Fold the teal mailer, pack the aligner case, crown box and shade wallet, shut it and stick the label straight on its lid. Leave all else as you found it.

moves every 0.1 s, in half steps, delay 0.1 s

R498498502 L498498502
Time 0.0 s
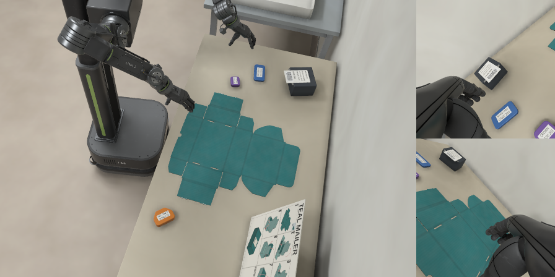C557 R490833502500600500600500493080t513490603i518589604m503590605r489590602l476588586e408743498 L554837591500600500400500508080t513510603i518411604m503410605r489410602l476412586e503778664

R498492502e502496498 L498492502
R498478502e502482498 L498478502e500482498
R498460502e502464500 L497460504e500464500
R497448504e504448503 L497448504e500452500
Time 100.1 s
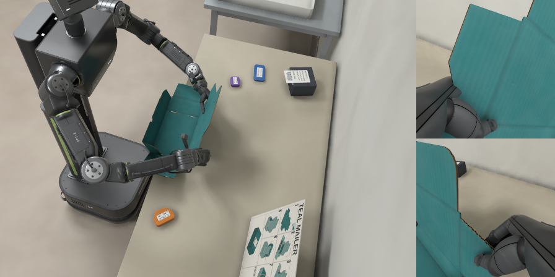C557 R510851460472576558596523516000t514535604i518545606m504543604r490540601l477542592e425818418 L517872523481534408402502521000t513469603i517458605m502461603r491464601l477461591e446847615

R514500502502488498500e528484513 Le506496501
R500498500496512499500
R488496500492532501500 Lt499472485i497526484r500502498
R484496499489540502500
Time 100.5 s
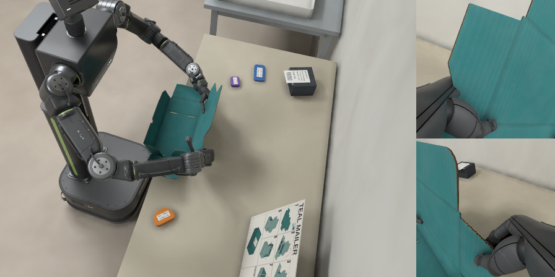C557 R512851460469576558595523521000t514535604i517545606m504543604r490540602l477542592e430816421 L517872523481534408402502521000t513469603i517458605m502461603r490464601l477461591e447847616

R484496499489544502500
R486496500489542502500t500527485i499483492m500496498
R488496502494530501500t500510496i500494498m500498499r500499499
R492498501496516501500t500499500i500501500m500501500r500500499l500501500
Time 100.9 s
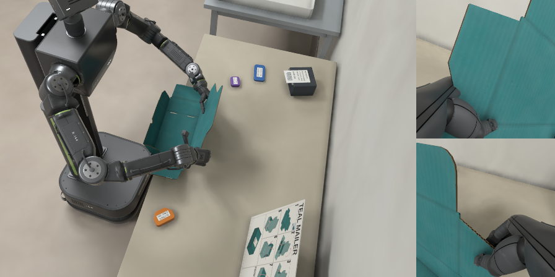C557 R510851460482579559597524497000t514535604i517545605m504544604r490541602l477542592e423815416 L517872523480534408402502522000t514469603i518458605m502461603r490465600l477461591e447846616

Rt500499500i500501500m500501500r500501500l500502500
Rt500499500i500502500m500502500r500502500l500503500 Lt497471484i497527483r500500501
Rt500499500i500503500m500503500r500502500l500503500
Rt500495499i500506499m500506500r500504499l500507500
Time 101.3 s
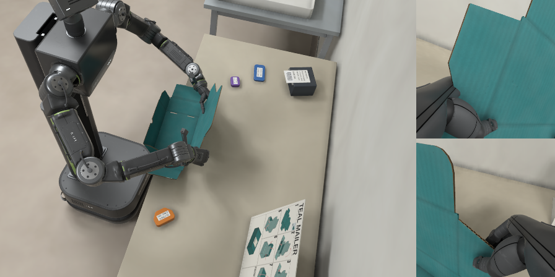C557 R510851460484580558597525493002t515532605i517547606m504545604r490543602l477544592e422814414 L517872523480534408402502522000t513469603i518458605m502461603r490465601l477461591e447846616

Rt499488500i500510500m500512501r500511500l500511500 Lt498472485i497526484r501502499
Rt499486500i500512500m499513501r500515501l500516500
Rt499490500
Rt499495500r500509500l500508500
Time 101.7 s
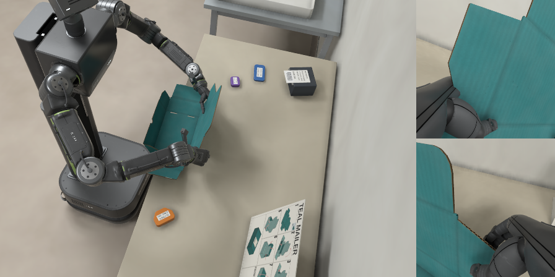C557 R510851460484580558597525493025t514520604i517558605m504558605r490555602l477558592e422814414 L517872523481535408402502522000t513469603i518458605m502461603r491465601l477461591e447846616

hold
Rm500501500
Lt497471484i497527483r500500499
R498494498t500498500i500502500m500502500r499502500l500502500
R502476484t500496500i500504500m500505500r499505500l500505500
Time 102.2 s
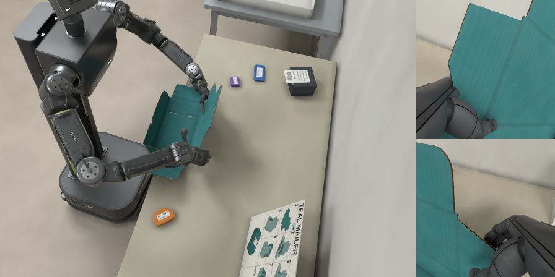C557 R510851460484580558597525493031t513517604i517561605m504561605r490561602l477563592e422814414 L517872523481534408402502522000t513469603i518458605m502461603r491465601l477461591e447846616

R507452467t500498500i500502500m500502500r500503500l500503500
R512432451t500493500i500507500m500507500r500507500l500507500 Lr500499500
R506422448498500498500t500498500i500502500m500502500r500502500l500502500
R474422472491498494500t500493500i500507500m500507500r500506500l500506500
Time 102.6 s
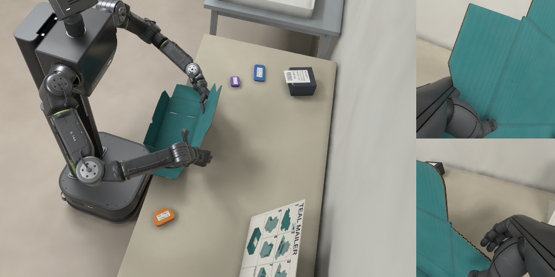C557 R511845456484580558597525493038t513514604i517565605m503565605r490566602l477568592e422812414 L517872523481534408402502522000t513469603i517458605m502461603r491464600l477461591e447846616

R436430506481494489500t500490500i500510500m500510500r500510500l500509498
R412456547474488484500t500484500i500515500m500515500r500515500l500513496
R407488574470484483500t500482499i500514500m500517500r500516500l500512495e451486474
R417528590470480485500i500510499m500513499r500510500l500509496e470500487
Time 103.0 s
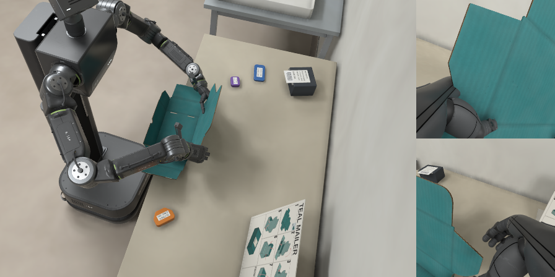C557 R504834454487585551598519493061t513503605i517577606m503577606r489577602l477578590e417807409 L517872523480534408402502522000t513469603i517458605m502461603r491464600l477461591e447846616

R430560594472478487500t500493499i500507499m500508500r500506500l499505497
R445584593473476490500m500503500r500504500
R454596588475476492500
R462602585477478492500
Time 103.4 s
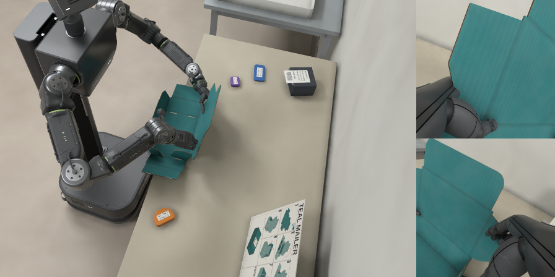C557 R493842468489593535599511502080t513490603i518588605m503590605r489589602l477585587e413808408 L517872523481534408402502522000t513469603i517458605m502461603r491464600l477461591e447846616

R469604584477480492500
R474604587477482490500
R480602590477482490500
R481600592478484488500
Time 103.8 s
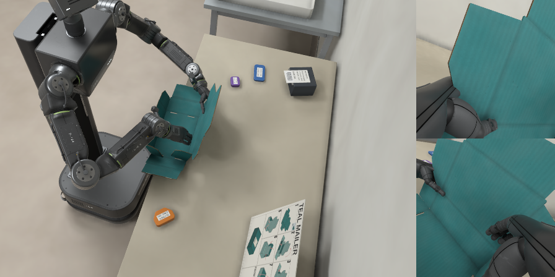C557 R488859481490597521599507512080t513490603i518589604m503590605r489590602l477585587e417817413 L517872523481535408402502522000t513469603i517458605m502461603r491464600l477461591e447846616

R483600593478486488500e538566567
R482602588476490486500e532568570
R480600578476492486500e521566570
R483574554e510550552
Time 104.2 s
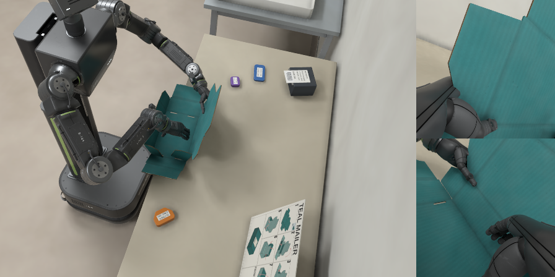C557 R485875495495600508598504519080t513490603i518589604m503590605r489590602l477585587e423828424 L517872523481535408402502522000t513469603i517458605m502461603r491464600l477461591e447846616

R489542531491498493500e504528529
hold
hold
R498500500
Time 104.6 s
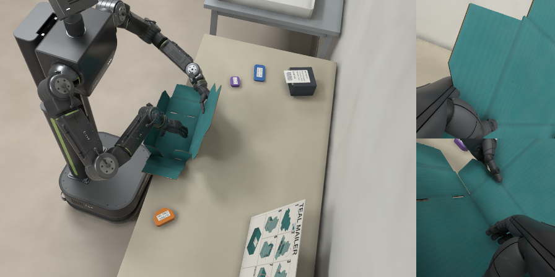C557 R484885502500600500598500521080t513490603i518589604m503590605r489590602l477585587e424835430 L517872523481534408402502522000t513469603i517458605m502461603r491464600l477461591e447846616

hold
hold
hold
R498498498
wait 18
Lm501503499
hold
hold
hold
